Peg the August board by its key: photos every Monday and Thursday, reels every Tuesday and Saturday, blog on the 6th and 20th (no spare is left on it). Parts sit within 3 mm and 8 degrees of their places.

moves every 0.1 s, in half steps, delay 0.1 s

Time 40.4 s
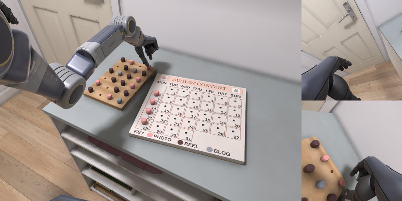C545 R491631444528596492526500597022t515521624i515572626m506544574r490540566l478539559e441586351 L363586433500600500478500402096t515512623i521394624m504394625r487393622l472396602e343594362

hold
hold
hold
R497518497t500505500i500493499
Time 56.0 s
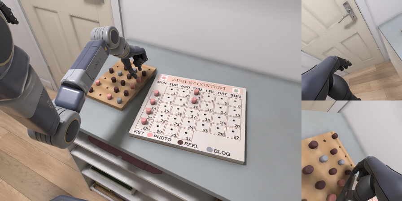C545 R480630423528596491529500596021t515521624i515572626m506543574r490540566l478539560e439598330 L363586433500600500478500402096t515512623i521394624m504394625r487393622l472396602e344594362

R500522497t500505500i500495500
R499542498i500494500
R500538497t500505500i500494500
R502522499t500505500i500494500
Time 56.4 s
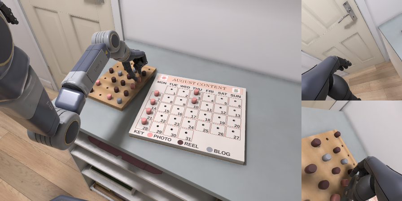C545 R480636423528596491529500596015t515526624i515568626m506543574r490540566l478539560e439599328 L363586433500600500478500402096t515512623i521394624m504394625r487393622l472396602e343594362

R500510497t500504500i501494500
R499502498t500504500i501493500
Rt500504500i501493500
Rt499500500i500498500
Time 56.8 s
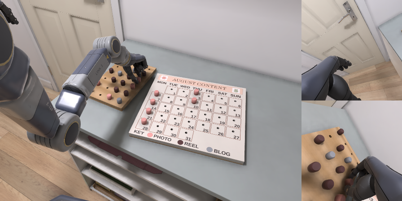C545 R480638423528596492529500596008t515530625i516561626m506543574r490540566l478539560e439599328 L363586433500600500478500402096t515512623i521394624m504394625r487393622l472396602e343594362

Rt500507498i501493497l501500499
Rt501514496i502487495m500500497r500500497l501500497
Rt502518494i503483493
Rm500500497r500500497l501500497
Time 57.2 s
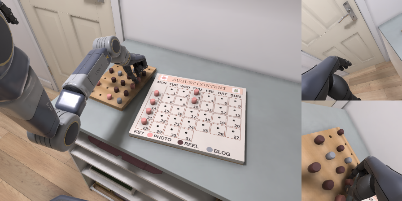C545 R480638423528596492529500596006t515531624i516559625m506544572r490540564l479539558e439599328 L363586433500600500478500402096t515512623i521394624m504394625r487393622l472396602e343594362

Rt502518495i502483494m500500497r500500497l501501497
R500490497t502517495m500500497
R500480497m500500497r500500497l500500498
R500470500m500500497r500501497l500500498
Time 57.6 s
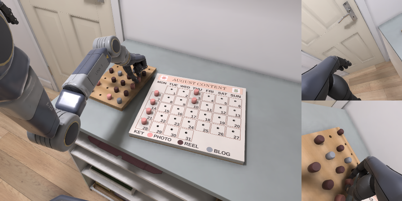C545 R480637423528596491529500596005t515531624i516559626m507544569r490540561l479540554e439599328 L363586433500600500478500402096t515512623i521394624m504394625r487393622l472396602e343594362

R502466499
R509462489m500500497r500501498l500501498
R521464479500498500500
R539472463500496500500m500500497r500501498
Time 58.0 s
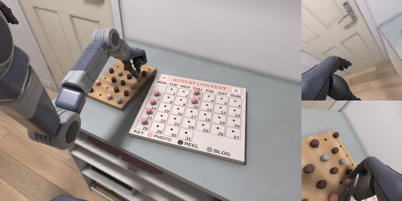C545 R482630422528596492529500596006t515531624i516559626m507544565r490541558l479540552e439599329 L363586433500600500478500402096t515512623i521394624m504394625r487393622l472396602e343594362

R553480448500494500500
R564490439500494500500m500501498l500501499
R568496435500492500500r499501499
R571498432500492500500
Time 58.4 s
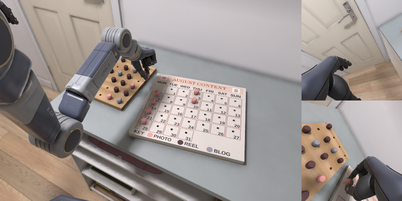C545 R494626411529596493524500597006t515531624i516559626m507544563r490542556l478541551e441600323 L363586433500600500478500402096t515512623i521394624m504394625r487393622l472396602e343594362

R570500434500492500500
R571500435500492500500
R570500434500492500500
R570502434500492500500
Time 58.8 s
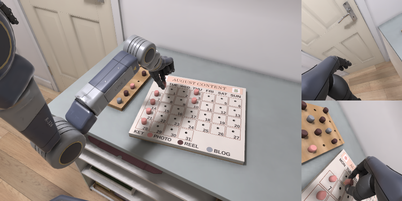C545 R509627397529596495518500598006t515531624i516559626m507545563r490542556l478541551e444601320 L363586433500600500478500402096t515512623i521394624m504394625r487393622l472396602e343594362

R568506435500492500500
R562508443500494500500
R551508450499494498500
R541506459
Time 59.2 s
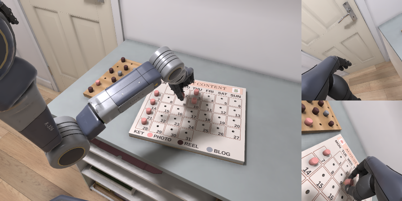C545 R524628384529596497513500599006t515531624i516559626m507545563r490542556l478541551e447600321 L363586433500600500478500402096t515512623i521394624m504394625r487393622l472396602e344594362

R530504471500498500500
R515502484500498500500
hold
hold
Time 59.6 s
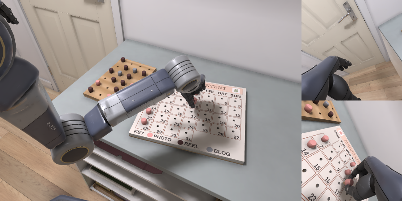C545 R529629379529596497511500599006t515531624i516559626m507545563r490542556l478541551e449600322 L363586433500600500478500402096t515512623i521394624m504394625r487393622l472396602e344594362

hold
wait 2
R497498500
hold
hold
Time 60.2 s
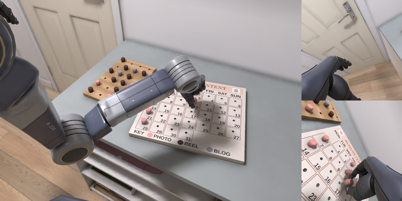C545 R529629379529596497511500599006t515531624i516559626m507545563r490542556l478541551e449600321 L363586433500600500478500402096t515512623i521394624m504394625r487393622l472396602e344594362

hold
R500514500
R500530500
R500530500
R500522500
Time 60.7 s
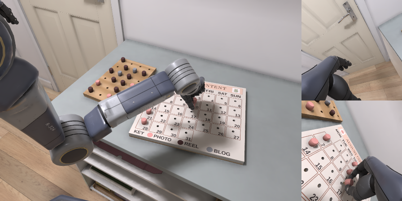C545 R529634379529596497511500599006t515531624i516559626m507545563r490542556l478541551e448600321 L363586433500600500478500402096t515512623i521394624m504394625r487393622l472396602e344594362

R499520498
R499522498
R499514498
hold
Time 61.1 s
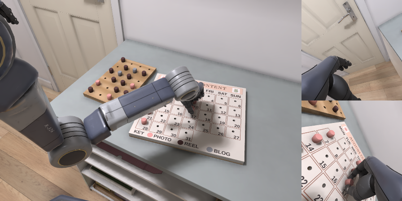C545 R529638379529596497511500599006t515531624i516559626m507545563r490542556l478541551e448601320 L363586433500600500478500402096t515512623i521394624m504394625r487393622l472396602e344594362

hold
Rt502513496i502487495
R499500498t501504499i501496499
R499498498t500499500i500501500
R499494498t500498500i500502500
R499482498t500497500i499503500
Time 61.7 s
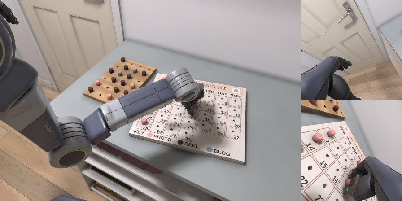C545 R529638379529596497511500599009t515529624i516561626m507545562r490542556l478541551e448601320 L363586433500600500478500402096t515512623i521394624m504394625r487393622l472396602e344594362

R496468501t500496500i499504500
R481460509500502500500t500491500i499511500m500499505r500500503l500500503
R462462520500504500500t500494500m500499504r500499504l500499503
R442472535500506500500m500499508r500498507l501498506
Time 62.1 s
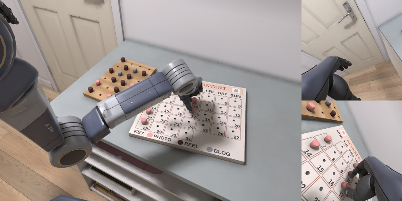C545 R525631382529596496512500599020t515522624i515571626m507544566r490542559l478541553e447601320 L363585433500600500478500402096t515512623i521394624m504394625r487393622l472396602e344594362

R428482545500508500500i500502500m500500506r500500504l500499504
R417488551500510500500m499500506r500500504
R411494554500510500500m499500502l500500502
R408498556501510502500m500500502r500500502
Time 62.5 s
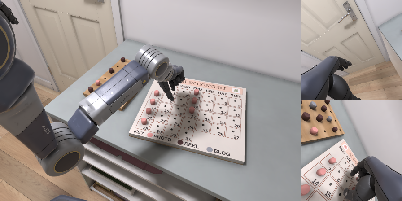C545 R508628393529596494519500598022t515521624i515573626m506543573r490541564l478540557e442602315 L363586433500600500478500402096t515512623i521394624m504394625r487393622l472396602e344594362

R408500556501510502500m500500502r500500502
R408502556500510500500l501500501
R410504555500510500500r500499501
R419506550503510500500
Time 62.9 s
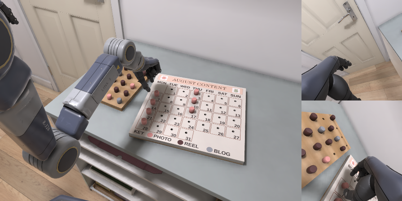C545 R488629405528596492526500596022t515521624i515573626m506543574r490541566l478540559e440602315 L363586433500600500478500402096t515512623i521394624m504394625r487393622l472396602e344594362

R429508544501508502500l500499501e487496522
R444508533500506500500
R459504523500504500500
R480502510
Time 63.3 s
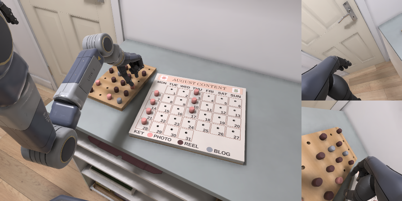C545 R476630413528596491531500595022t515521624i515573626m506543574r490540566l478539560e438601319 L363586433500600500478500402096t515512623i521394624m504394625r487393622l472396602e344594362

hold
hold
hold
hold
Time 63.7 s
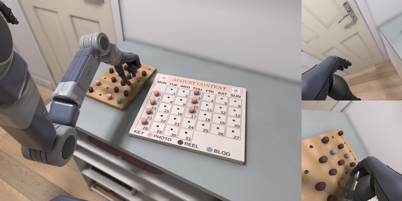C545 R475631414528596491531500595022t515521624i515573626m506543574r490540566l478539560e438601319 L363586433500600500478500402096t515512623i521394624m504394625r487393622l472396602e344594362

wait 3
R502522496t500505500i500493500
R502542496
R500538497t500505500i500493500
R499524498t500505500i500493500
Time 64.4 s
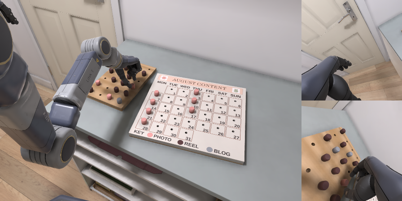C545 R475636413528596491531500595015t515525624i515567626m506543574r490540566l478539560e438601318 L363586433500600500478500402096t515512623i521394624m504394625r487393622l472396602e343594362

Rt500504500i501493500
R500502497t500504500i501492500
Rt500504500i501492500
Rt500503499i500495498
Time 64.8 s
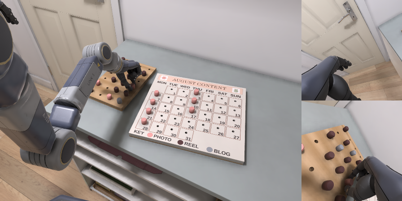C545 R475638413528596491531500595008t515529625i516560627m506543574r490540566l478539560e438601317 L363586433500600500478500402096t515512623i521394624m504394625r487393622l472396602e343594362

Rt501509497i502489496m500500498r500500498l501501498
R499500498t502516495i503484493m500500497r500500497
Rt502518494i503483493l501501497
Ri503482493m500500497r500500497
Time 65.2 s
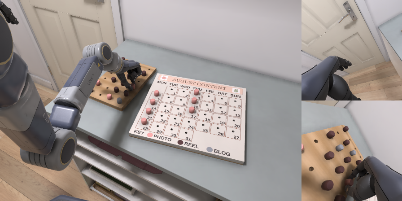C545 R475639413528596491531500595006t515530624i516558626m506543572r490540564l479540558e438601317 L363586433500600500478500402096t515512623i521394624m504394625r487393622l472396602e343594362

Rt502518495m500500497r500500497l501500498
Rm500500497l500500498
R500494497m500500497r500500497l500500498
R500486497
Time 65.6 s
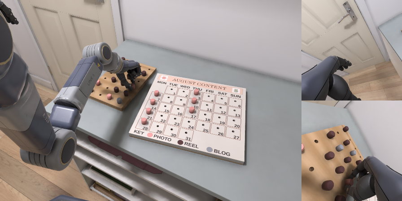C545 R475638413528596491531500595006t515531624i516559626m506544569r490540561l479540555e438601317 L363586433500600500478500402096t515512623i521394624m504394625r487393622l472396602e344594362

R499476498m500500497r500501497l500501498
R499466498
R505462493m500500497r500501498l500501498
R517462483
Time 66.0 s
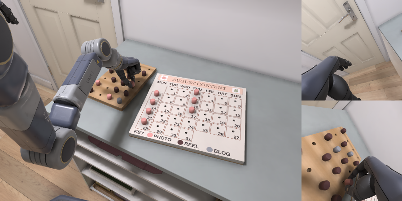C545 R475633413528596491531500595006t515531624i516559626m506544566r490541558l478541553e438601318 L363586433500600500478500402096t515512623i521394624m504394625r487393622l472396602e344594362

R532468469500498500500m500501497r500501498l500501498
R548478455500494500500
R562486443500492500500
R571494435500492500500
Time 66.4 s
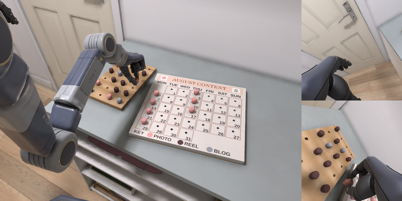C545 R483627406528596492528500596006t515531624i516559626m506545563r490542556l478542551e439602314 L363586433500600500478500402096t515512623i521394624m504394625r487393622l472396602e344594362

R574498433500494500500
R574498433500494500500
R571500432500492500500
R571500432500492500500
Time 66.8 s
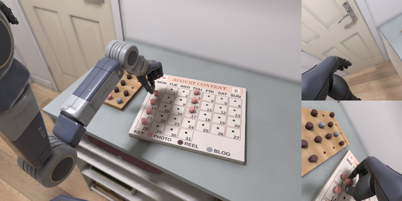C545 R499626391528596494523500597006t515531624i516559626m506545563r490542556l478542551e439602309 L363586433500600500478500402096t515512623i521394624m504394625r487393622l472396602e343594362

R573502431500492500500
R574504433500492500500
R568506438500492500500
R560508444499492498500
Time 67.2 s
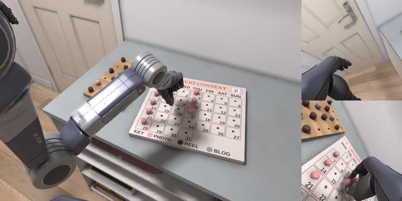C545 R515627377528596496517499599006t515531624i516559626m506545563r490542556l478542551e441602311 L363586433500600500478500402096t515512623i521394624m504394625r487393622l472396602e343594362

R550508454499494498500
R536506463500496500500
R521502476
R509500489
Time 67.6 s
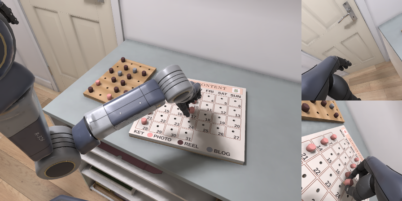C545 R525629368528596497513499599006t515531624i516559626m506545563r490542556l478542551e444602315 L363586433500600500478500402096t515512623i521394624m504394625r487393622l472396602e344594362

hold
hold
hold
hold
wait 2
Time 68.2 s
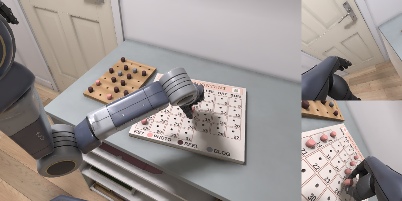C545 R526629367529596497513500599006t515531624i516559626m506545563r490542556l478542551e444602315 L363586433500600500478500402096t515512623i521394624m504394625r487393622l472396602e343594362

hold
R497516500
R498530501
R498528501
R500522500
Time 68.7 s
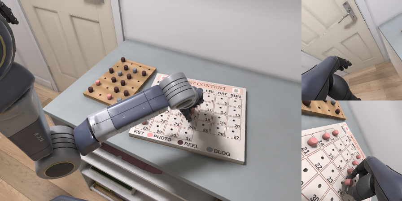C545 R526634368529596496513500599006t515531624i516559626m506545563r490542556l478542551e443602314 L363586433500600500478500402096t515512623i521394624m504394625r487393622l472396602e343594362

R499522498
R499522498
R499514498
R499504498
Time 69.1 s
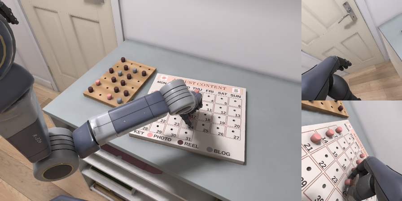C545 R526638368529596497513499599006t515531624i516559626m506545563r490542556l478542551e442602313 L363585433500600500478500402096t515512623i521394624m504394625r487393622l472396602e344594362

hold
hold
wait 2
Rt504517494r500501500
Rt502509497i501491497
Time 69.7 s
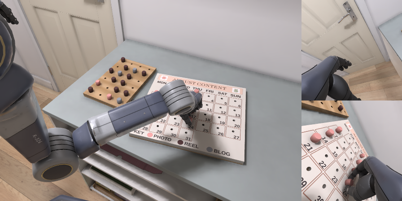C545 R526638368529596497513499599006t514531624i516559626m506545563r490542556l478542551e442602313 L363586433500600500478500402096t515512623i521394624m504394625r487393622l472396602e343594362

Rt499500500i500499500r500499500
R499500498t499499500i500502500r500499500
R499498498t500498500i500503500
R499490498t501497500i500504500
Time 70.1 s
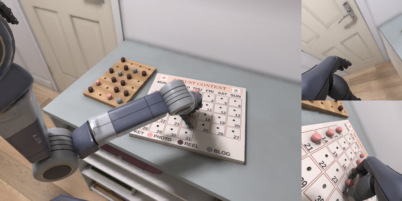C545 R526638368529596497513500599009t514529624i516560626m506545563r490542556l478542551e442602313 L363586433500600500478500402096t515512623i521394624m504394625r487393622l472396602e344594362

R499474498t501493500i500510500m500500502r500499502l500499501
R487462503t500492500i499511500m500497504r500499504l501497503
R468460512500502500500t500495500m500500505r500499507l500499504
R446466521m500500506l501499503
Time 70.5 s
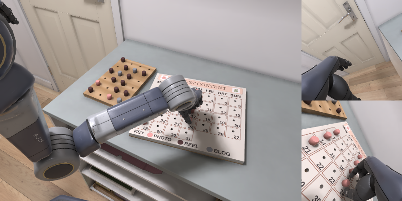C545 R524633369529596496513500599021t515522624i515571626m506543566r490540559l478540553e442602312 L363586433500600500478500402096t515512623i521394624m504394625r487393622l472396602e344594362

R427476526500504500500m500500506r500499503l500501504
R413486534500506500500m500500506r500500502l501499504
R402494540500506500500m500499503r500500502l500499504
R398498542500506500500m500500502
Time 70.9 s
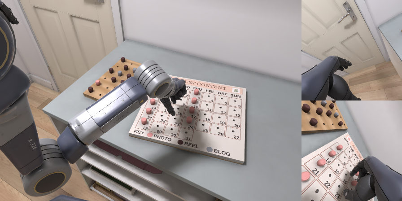C545 R507628376529596495517500599023t515521624i515573626m506543573r490540564l479539558e437602301 L363586433500600500478500402096t515512623i521394624m504394625r487393622l472396602e344594362

R398498542500506500500r500500502l500500501
R397498543500506500500t500501500
R397500543501506502500
R398502542501506502500
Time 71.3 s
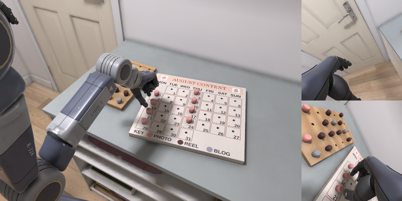C545 R485628385529595494521500598022t515521624i515573626m506543574r490540566l478539559e438602295 L363586433500600500478500402096t515512623i521394624m504394625r487393622l472396602e344594362

R398504542500506500500
R404506539500506500500
R414508535501506502500
R430508529
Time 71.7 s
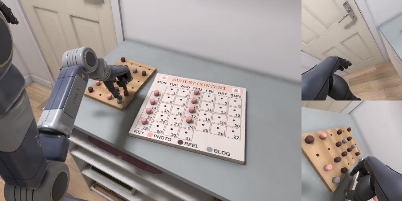C545 R464629394529595493525500597022t515522624i515573626m506543574r490540566l478539559e440602299 L363586433500600500478500402096t515512623i521394624m504394625r487393622l472396602e344594362

R448506522500502500500
R468504512500502500500
R487500503
hold
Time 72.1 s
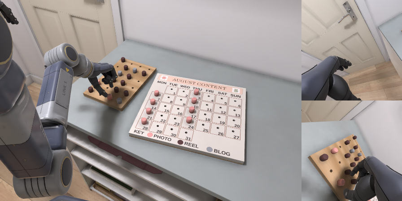C545 R454631399529595492527500596022t515522624i515573626m506543574r490540566l478539559e441602302 L363586433500600500478500402096t515512623i521394624m504394625r487393622l472396602e344594362

hold
hold
hold
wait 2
R500522497t500505500i500493500
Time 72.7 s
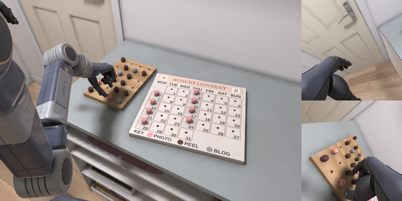C545 R454631399529596492527500596022t515522624i515573626m506543574r490540566l478539559e441602302 L363586433500600500478500402096t515512623i521394624m504394625r487393622l472396602e343594362

R500542497
R500540497i500493499
R502524499t500504500i500493499
R500510500t500504500i500494500
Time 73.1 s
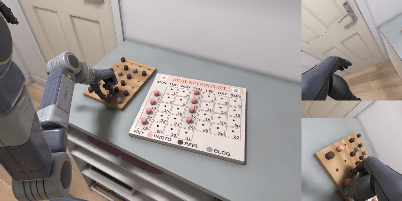C545 R454638398528596492527500596013t515527624i515565625m506543574r490540566l478539559e441602300 L363586433500600500478500402096t515512623i521394624m504394625r487393622l472396602e343594362

Rt500504500
Rt500504500i500495500
Rt500504500i501494500
Rt501503499i501495499
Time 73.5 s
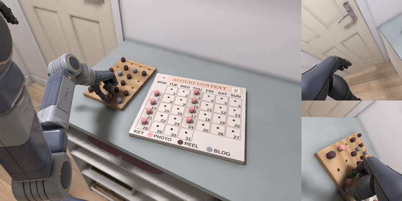C545 R454639399529596492527500596007t515530625i515560626m506543574r490540566l478539559e441602300 L363586433500600500478500402096t515512623i521394624m504394625r487393622l472396602e344594362

Rt501510497i502489496m500500498r500501498l500500498
Rt502517494i503484493m500500497r500500497l501500497
R500500497t502517494i503484493m500500497
R500498497t502518495i503483494m500500497r500500497l501501497
